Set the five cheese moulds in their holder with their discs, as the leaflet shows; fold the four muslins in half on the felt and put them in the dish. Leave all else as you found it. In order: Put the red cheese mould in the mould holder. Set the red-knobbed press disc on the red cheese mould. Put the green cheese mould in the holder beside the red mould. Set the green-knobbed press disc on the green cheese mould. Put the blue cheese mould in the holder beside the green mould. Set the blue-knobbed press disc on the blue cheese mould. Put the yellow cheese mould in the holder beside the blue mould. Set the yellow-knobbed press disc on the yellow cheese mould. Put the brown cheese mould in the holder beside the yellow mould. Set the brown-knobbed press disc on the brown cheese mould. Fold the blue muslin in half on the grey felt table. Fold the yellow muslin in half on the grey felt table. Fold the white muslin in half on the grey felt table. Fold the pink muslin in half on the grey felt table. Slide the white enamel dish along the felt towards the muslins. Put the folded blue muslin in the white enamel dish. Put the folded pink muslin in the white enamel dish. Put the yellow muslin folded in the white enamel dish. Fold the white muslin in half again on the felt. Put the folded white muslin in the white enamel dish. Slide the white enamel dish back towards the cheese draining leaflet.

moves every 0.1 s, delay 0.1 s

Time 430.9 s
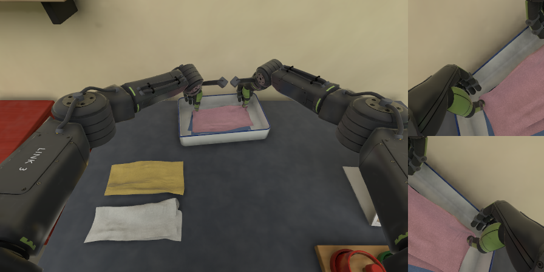C549 R540623403501600501477499597019t515529625i521564625m504564625r487564621l472566609e579562311 L492624398500600501501501400019t515470625i521436625m504436625r487436622l472433610e442561315 E500550

R502487481499500500500 L501487481e487489501
R502490483 L501492483
R501494486 L501494487
R500498491 L500498492
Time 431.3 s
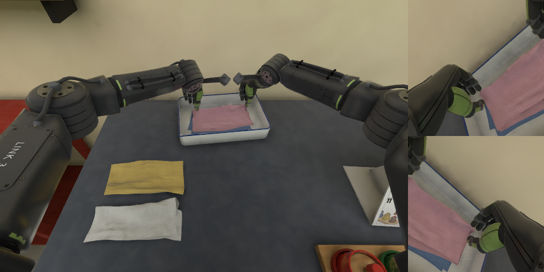C549 R541617397501600501477499597019t515529625i521564625m504564626r487564621l472566609e587556308 L492618391499600501501501400019t515470625i521436625m504436625r487436622l472433610e436556315 E500550

hold
hold
hold
hold
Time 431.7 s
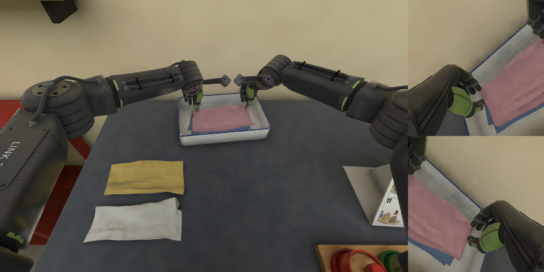C549 R541617395501600501477500597019t515529625i521564625m504564626r487564621l472566609e589556308 L492617389499600501501501400019t515470625i521436625m504436625r487436622l472433610e434556315 E500550

hold
R499499500
hold
hold
hold
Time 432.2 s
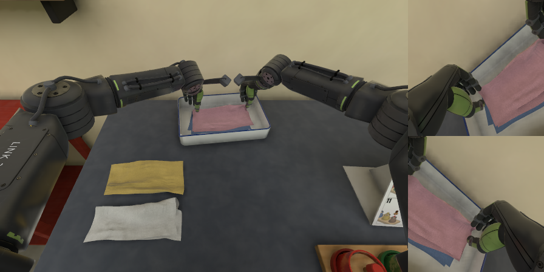C549 R541617395501600501477500597019t515529625i521564625m504564626r487564621l472566609e589556308 L492617389500600501501501400019t515470625i521436625m504436625r487436622l472433610e434556315 E500550

R496498489500501500500t500494500i500507501m500507500r500507500l500507500 L496498490t500507500i500493500m500493500r500493500l500493500
R492497479t500491500i500509501m500510500r500510500l500510500 L491497480500501500500t500509500i500490500m500490500r500490500l500491500
R487495469500501500500i500508500 L484496471500502500500m500492500
R481495461500502500500 L480496464500503500500
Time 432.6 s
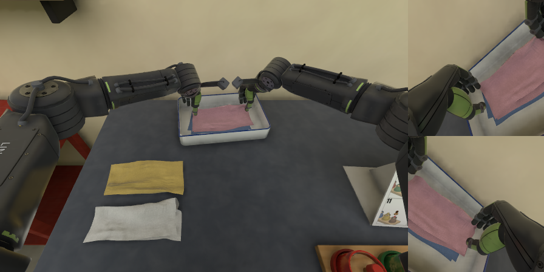C549 R539616389501600501478500598033t515523625i521571626m504571626r487572621l472574609e591555306 L490617384499600501500501400033t515477625i521429625m504429625r487428622l472426610e430555314 E500550

R478497459500502500500 L477497462500503500500e463495489
R476498460500502500500 L475498463499503500500e464495487
R474499463 L473500466500503500500e465498485
R472500465500501500500 L471501468e466500483
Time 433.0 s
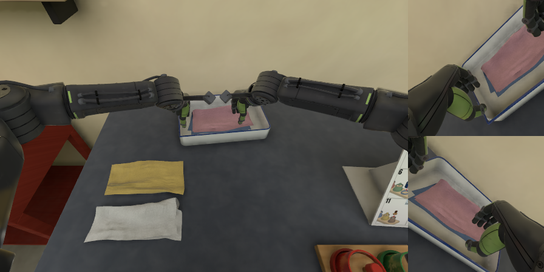C549 R530616373501600502481499598037t515521625i521573625m504574626r487574621l472576609e596554304 L480616369500600501495501400038t515479624i521427625m504427625r487426622l472424610e414554310 E500550

R470501467 L469501470500502500500e465499480
R468500468500501500500 L468501471501502500500e466498478
R467501468500501500500e484503509 L466502471501502500500
R467501468e480503510 L466502471501502500500
